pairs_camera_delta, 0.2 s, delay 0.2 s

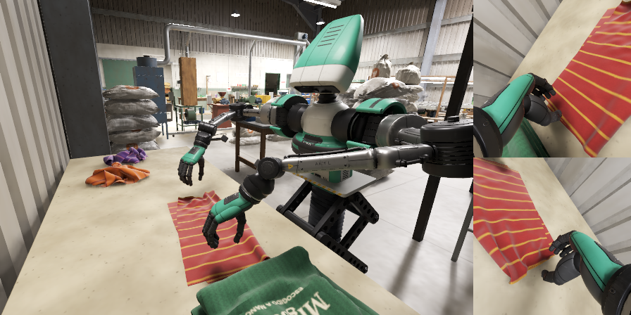R -169 91 942, -2 96 29, -53 24 -82, 47, tips 15 16 124, 21 77 125, 4 77 126, -13 77 122, -28 80 109. L -26 205 590, -1 96 29, 100 1 -1, 36, tips 15 -21 125, 21 -72 125, 4 -72 125, -12 -72 121, -27 -76 109. Base. Camera 1268, 1 -96 -29

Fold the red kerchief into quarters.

R: position x=-20 y=+3 z=-1 rotation rx=+0.2 ry=-13.0 rz=-4.0 grip=-11 thumb thumb_x=+0 thumb_y=+4 thumb_z=+0 index index_x=+0 index_y=-7 index_z=+0 middle middle_x=+0 middle_y=-7 middle_z=+0 ring ring_x=+0 ring_y=-6 ring_z=-1 little little_x=+0 little_y=-7 little_z=+0 | L: position x=-29 y=+10 z=-12 rotation rx=-0.1 ry=+12.9 rz=+3.7 grip=-12 thumb thumb_x=+0 thumb_y=-11 thumb_z=-2 index index_x=+0 index_y=+5 index_z=+0 middle middle_x=+0 middle_y=+4 middle_z=+0 ring ring_x=+0 ring_y=+1 ring_z=+0 little little_x=+0 little_y=+3 little_z=+0 | base forward=+0 left=+0 turn_left=+0.0
